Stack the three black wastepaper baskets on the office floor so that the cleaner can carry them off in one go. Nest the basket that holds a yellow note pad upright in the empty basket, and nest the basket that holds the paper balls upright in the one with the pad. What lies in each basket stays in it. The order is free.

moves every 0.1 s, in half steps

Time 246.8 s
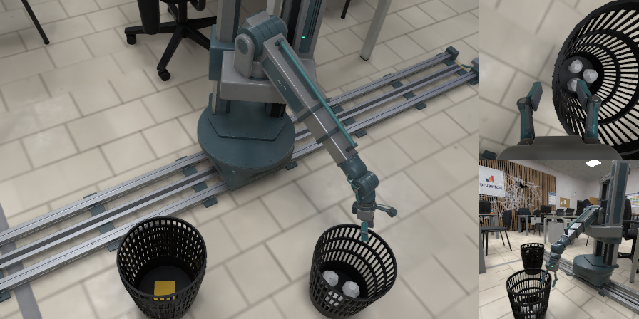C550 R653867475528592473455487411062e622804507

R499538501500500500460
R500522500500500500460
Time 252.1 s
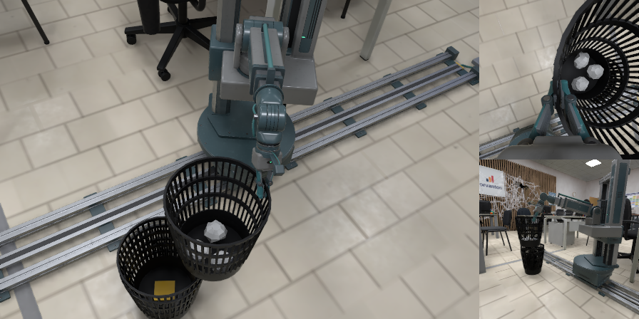C550 R541770445500591459404489475004e543724494

R353500463499530504500
R357506467499530504500
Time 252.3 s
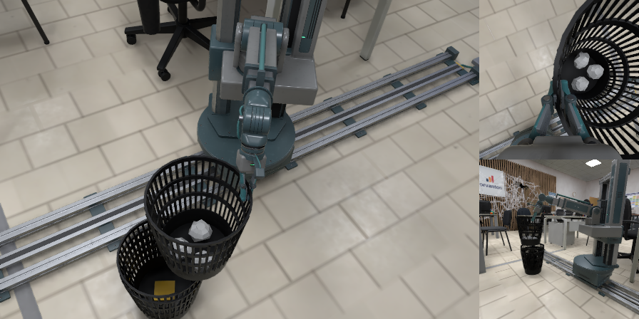C550 R529770442496591459402489484004e536724491

R363512472499528504500
R380518477499524504500
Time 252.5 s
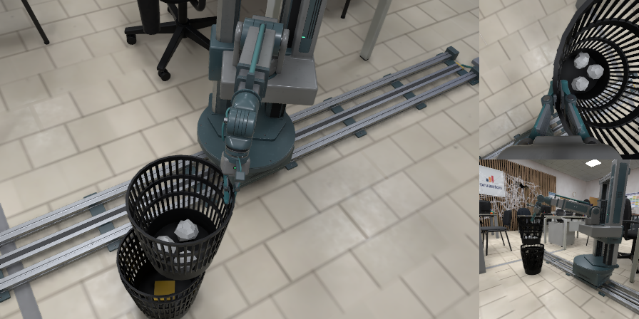C550 R518772440493591459401489491004e528724488

R400524485499520504500
R426528489499514504500
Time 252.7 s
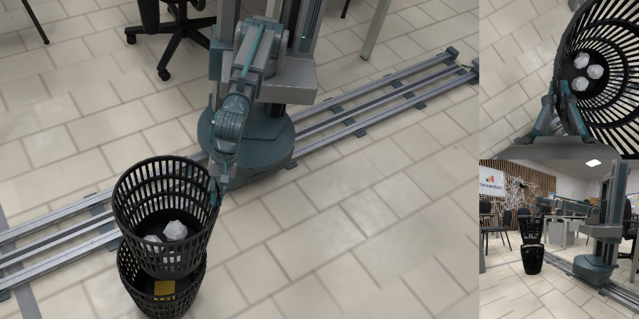C550 R510774439491591460401489497004e521726486

R453530495499510504500
R473524497
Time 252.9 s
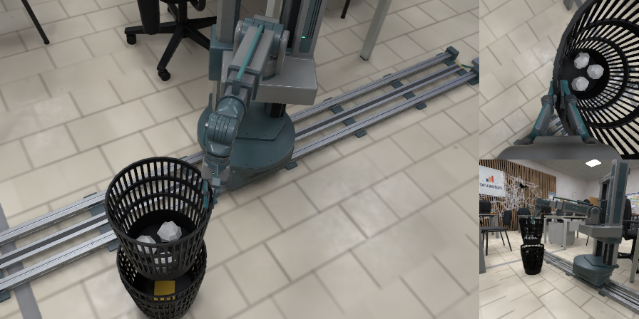C550 R506776438490591459401489499004e518728485

hold
hold
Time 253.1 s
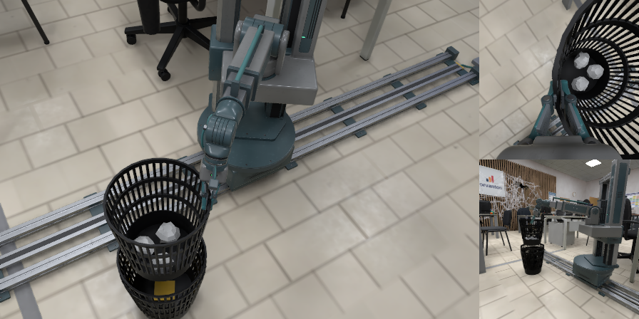C550 R505777438490591460401489500004e517730485

R499500501500500506500
hold
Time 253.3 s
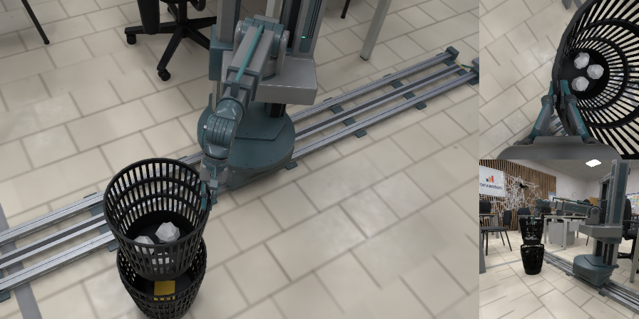C550 R505778438489591460401488500004e517730485

hold
R500514500502500504500
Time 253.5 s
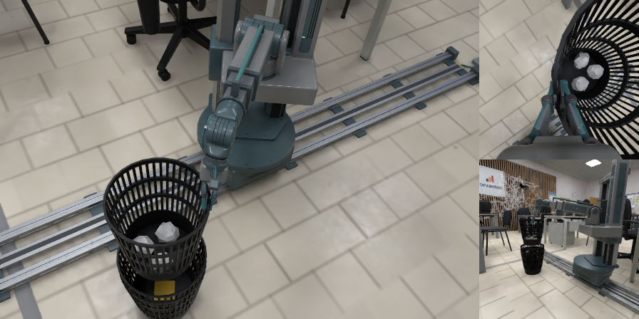C550 R505778438489591460401488500004e517730485

R500532500
R499560499
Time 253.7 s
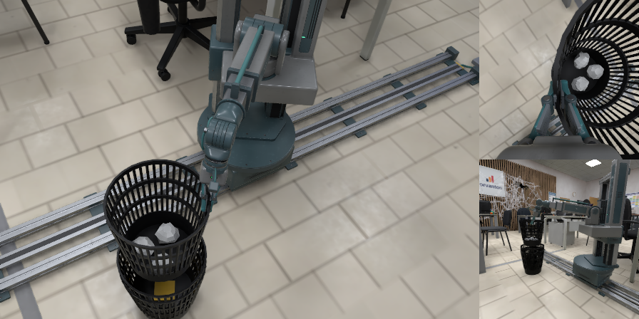C550 R505781438489591460401488500004e517731485

R497582500503500503500
R497602500
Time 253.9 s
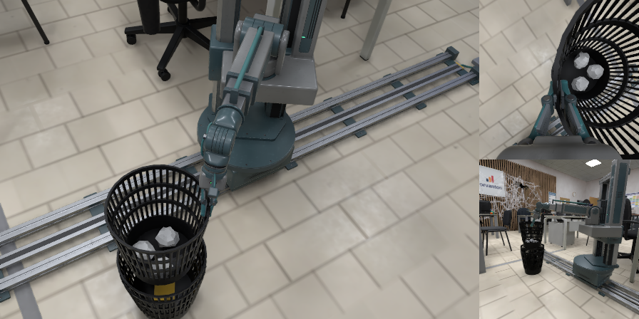C550 R505788438489591461401488500004e517736485

R499612501
R499618501
